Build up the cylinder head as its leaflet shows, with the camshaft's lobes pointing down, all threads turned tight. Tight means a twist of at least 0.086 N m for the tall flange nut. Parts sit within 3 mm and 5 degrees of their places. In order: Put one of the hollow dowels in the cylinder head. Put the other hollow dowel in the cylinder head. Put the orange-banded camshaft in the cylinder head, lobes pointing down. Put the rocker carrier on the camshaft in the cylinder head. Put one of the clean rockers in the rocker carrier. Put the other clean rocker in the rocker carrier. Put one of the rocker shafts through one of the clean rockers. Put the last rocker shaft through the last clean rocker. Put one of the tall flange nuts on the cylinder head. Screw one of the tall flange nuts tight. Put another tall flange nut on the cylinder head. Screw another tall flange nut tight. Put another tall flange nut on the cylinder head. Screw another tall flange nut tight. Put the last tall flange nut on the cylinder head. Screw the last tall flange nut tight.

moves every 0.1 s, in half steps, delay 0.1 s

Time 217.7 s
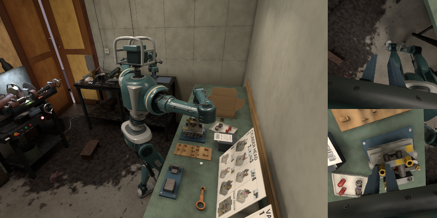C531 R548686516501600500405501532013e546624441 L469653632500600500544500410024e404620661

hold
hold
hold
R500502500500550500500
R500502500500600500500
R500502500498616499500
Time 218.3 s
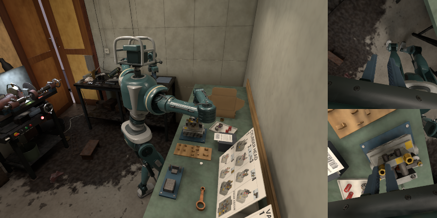C531 R548686516501600501423500564013e546624441 L469653632500600500544500410024e404620661

R500502500498618499500
R500502500498618499500e501494502
R500502500498620499500
R500502500498620499500
R500502500498618499500
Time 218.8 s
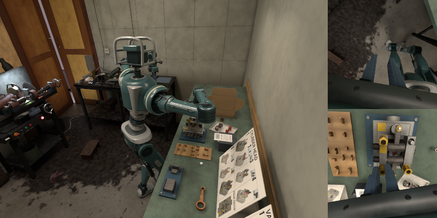C531 R548686516501600501525499597013e545624441 L469653632500600500544500410024e404621661

R500502500498618499500
R500502500498618499500e502494501
R500502500498618499500
R500502500498618499500
R500502500498618499500
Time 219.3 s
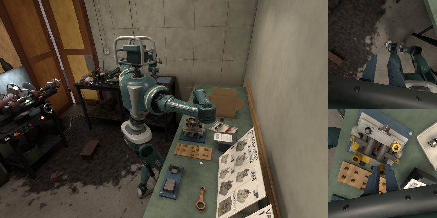C531 R548686516501600501598499519013e546624441 L469653632500600500544500410024e404620661

R500502500500618500500e499494502
R500502500500616500500
R500502500500616500500
R499502502500618500500
R499502502500618500500
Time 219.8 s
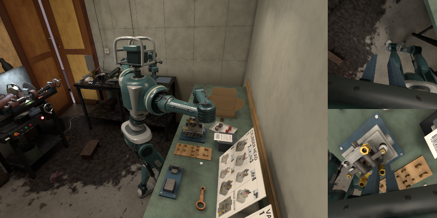C531 R548686516501600500560499420013e546624441 L469653632500600500545500410024e404621661

R499502502500618500500
R500502500500618500500e501498504
R500502500500618500500
R500502500500618500500
R499502502500616500500e501496502
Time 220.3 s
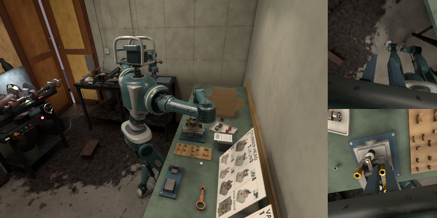C531 R548686516501600500453501412013e546624441 L469653632500600500544500410024e404620661

R499502502500610500511
R499502502500568500500
hold
R501500498500504500500
R501500498500492500500
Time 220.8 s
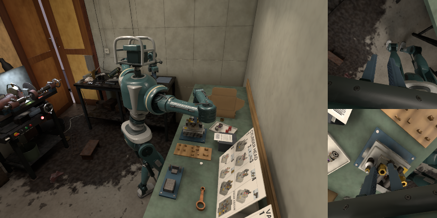C531 R548687516501600500415501447024e546624441 L469653632500600500544500410024e404620661

R500498500500450500500
R500498500500406500500
R500500500500386500500
R500500500500382500500e500496500
R500500500500382500500
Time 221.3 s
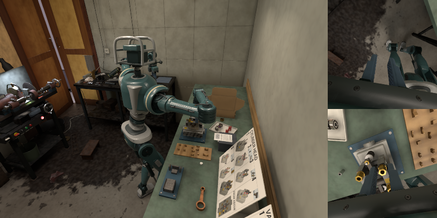C531 R548687516501600500481501402024e546624441 L469653632500600500544500410024e404620661

R500500500500382500500
R500500500499382502500
R500500500499382502500e501498502
R500500500500382500500
R500500500500382500500
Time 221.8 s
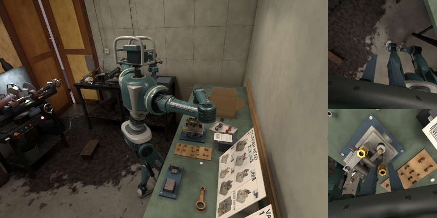C531 R548686516501600500580499441024e546624441 L469653632500600500544500410024e404620661

R500500500500384500500e500496500
R502500501500384500500
R500500500500382500500
R500500500499382502500
R500500500499382502500e501496498
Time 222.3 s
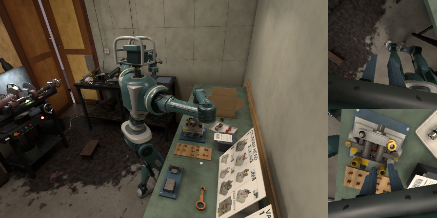C531 R548686516501600500589499546024e546625441 L469653632500600500544500410024e404620661

R500500500502382501500
R500500500502382501500
R500500500500382500500
R500500500500382500500e500494500
R500500500500384500500
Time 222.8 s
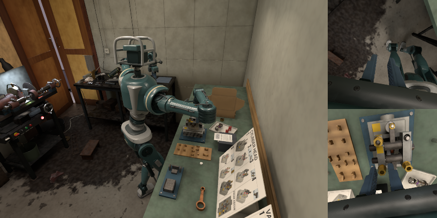C531 R548687516501600500496500600024e546624441 L469653632500600500544500410024e404621661

R500500500500384500500
R500500500500382500500
R500500500502382501500
R500500500500392500476e500498500
R500500500500432500500
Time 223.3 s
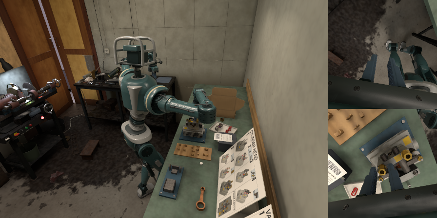C531 R548686516501600500409501542024e546624441 L469653632500600500544500410024e404620661

R500500500500476500500
hold
hold
hold
R500502500500550500500
R500502500500600500500
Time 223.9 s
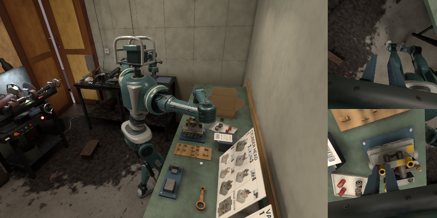C531 R548686516501600500407501538013e546624441 L469653632500600500544500410024e404620661

R500502500500616500500e499494502
R498502499500618500500
R498502499500618500500
R498502499500618500500
R498502499500618500500
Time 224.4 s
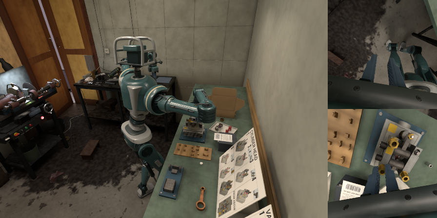C531 R548686516501600500492500600013e546624441 L469653632500600500545500410024e404621661

R498502501498618499500e503494503
R498502501498618499500
R498502501500618500500
R499502502500618500500
R499502502500618500500e501496502
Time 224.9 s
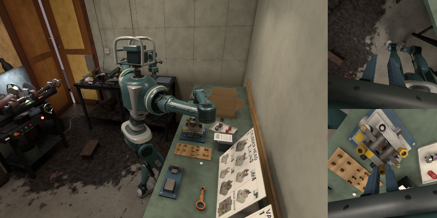C531 R548687516501600500586499550013e546625441 L469653632500600500544500410024e404621661

R499502502500618500500
R499502502500616500500
R499502502500616500500
R501502502500618500500
R501502502500618500500e501492504
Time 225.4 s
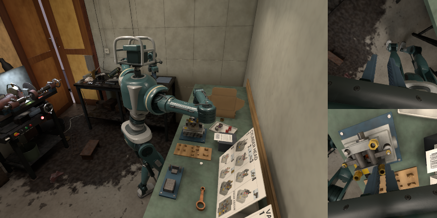C531 R548687516501600500583499444013e546625441 L469653632500600500544500410024e404620661

R501502502500618500500
R501502502500618500500
R501502502498616499500
R502502501498618499500
R502502501500618500500
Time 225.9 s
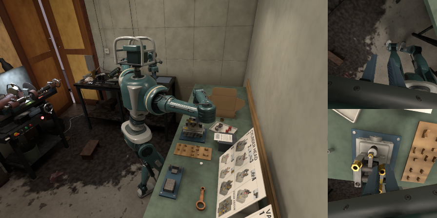C531 R548687516501600500486500401013e546624441 L469653632500600500545500410024e404621661

R502502501500618500500e499494502
R502502501498610499511
R502502501498568499500
hold
R500500500
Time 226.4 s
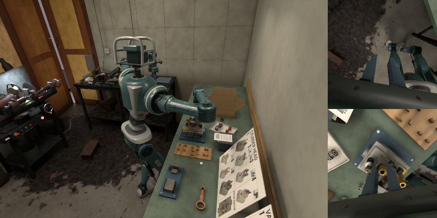C531 R548687516501600500415500447024e546624441 L469653632500600500544500410024e404621661

R500498500500492500500
R500498500500450500500
R500500500502406501500
R500500500502386501500
R500500500500382500500e501498498
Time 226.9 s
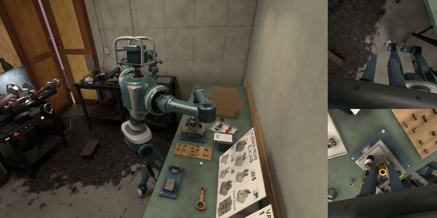C531 R548687516501600500449501414024e546625441 L469653632500600500544500410024e404621661

R500500500500382500500
R500500500500382500500
R500500500500382500500e500498500
R500500500500384500500
R500500500500384500500
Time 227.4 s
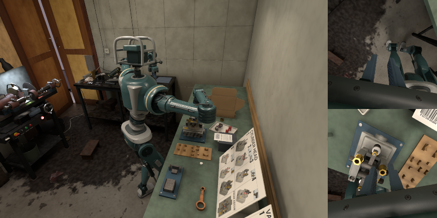C531 R548687516501600500556500417024e546624441 L469653632500600500544500410024e404621661

R500502500499382502500
R500500500500382500500e500496500
R500500500500384500500
R500500500500382500500
R500500500500382500500
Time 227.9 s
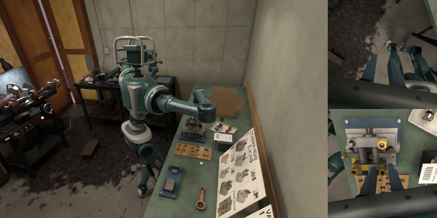C531 R548687516501600500599499514024e546624441 L469653632500600500544500410024e404620661

R501500498500382500500e498496499
R500500500500384500500
R500500500500384500500
R500500500499382502500
R500500500499382502500
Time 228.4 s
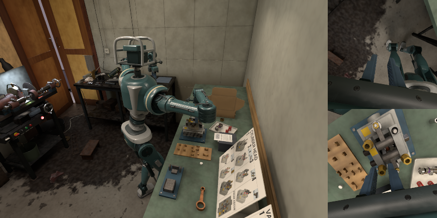C531 R548687516501600500530500596024e546625441 L469653632500600500545500410024e404621661

R500500500500384500500e500496500
R500500500502382501500
R500500500502382501500
R500500500500382500500
R500500500500390500476e500494500
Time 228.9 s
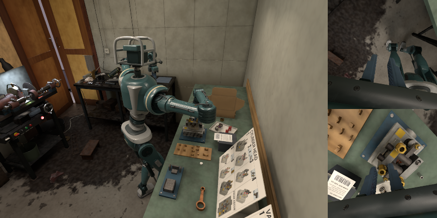C531 R548687516501600500427500568024e546625441 L469653632500600500544500410024e404620661

R500500500500432500500
hold
hold
R500500500500500500500
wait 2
R500500500500550500500
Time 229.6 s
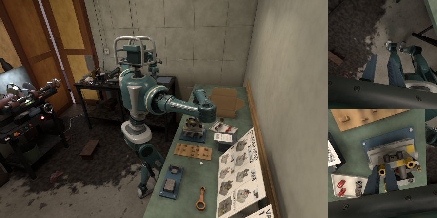C531 R548687516501600500405501533013e546624441 L469653632500600500544500410024e404621661

R500500500500600500500
R500502500500616500500
R500502500500616500500
R500502500500618500500e499494502
R498502499500618500500
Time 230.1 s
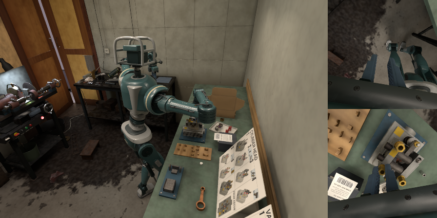C531 R548687516501600500481500598013e546624441 L469653632500600500544500410024e404621661

R498502499500616500500
R499502502498618499500
R499502502498618499500
R499500502500618500500e501494504
R499500502500618500500
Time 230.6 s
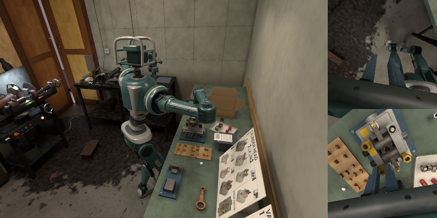C531 R548687516501600500573499568013e546624441 L469653632500600500544500410024e404621661

R499500502500616500500
R499500502500616500500
R499500502498618499500
R499500502498618499500e503494503
R499502502500618500500
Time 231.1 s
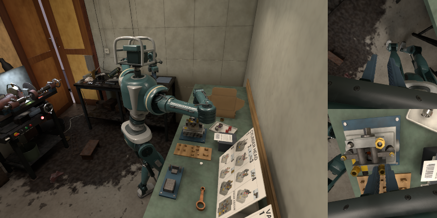C531 R548687516501600500589499454013e546624441 L469653632500600500544500410024e404620661

R501502502500618500500
R501502502500618500500
R501502502500618500500e501494504
R502502501500618500500
R502502501498618499500
